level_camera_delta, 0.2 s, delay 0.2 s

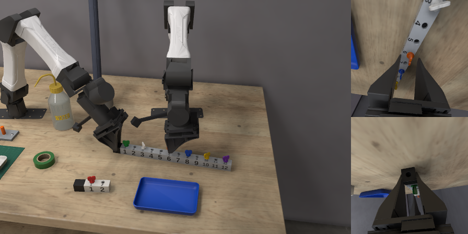R -185 690 834, 60 79 -13, 22 0 98, 25. L -8 661 797, 13 99 -2, 4 1 100, 32. Camera 710, 1 57 82, 100 -1 0

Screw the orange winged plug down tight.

R500500500500500500490 L501500500500499514499
